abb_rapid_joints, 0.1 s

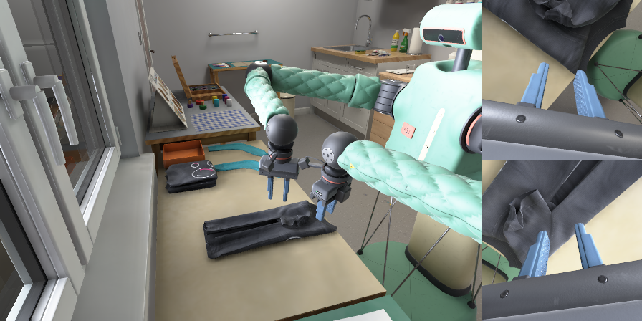R joints 101 28 -99 113 94 -79 25, 666 43 84, 6 6 -100, 86 -51 2, 34. L joints 97 56 -93 132 97 -79 11, 571 158 84, 0 -19 -98, -90 -43 9, 34. Torso joints 443. Base. Camera 937 738 577, -20 -87 -45, -97 24 -4
T_ROB_R: MoveAbsJ [101.3,27.6,-98.9,113.0,94.3,-79.2,25.4], vmax, fine, tool0;
T_ROB_R: g_MoveTo 33.7;
T_ROB_L: MoveAbsJ [96.6,55.9,-93.3,131.6,96.6,-78.6,11.2], vmax, fine, tool0;
T_ROB_L: g_MoveTo 33.8;
Set_torso [443.3];
Set_base [0.0,0.0,0.0];

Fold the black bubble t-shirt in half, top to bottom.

T_ROB_R: MoveAbsJ [100.8,29.8,-98.4,117.9,94.1,-77.1,19.1], vmax, fine, tool0;
T_ROB_L: MoveAbsJ [96.2,55.8,-93.3,132.5,95.9,-78.5,4.6], vmax, fine, tool0;
Set_torso [441.9];
Set_base [0.0,-0.1,0.0];
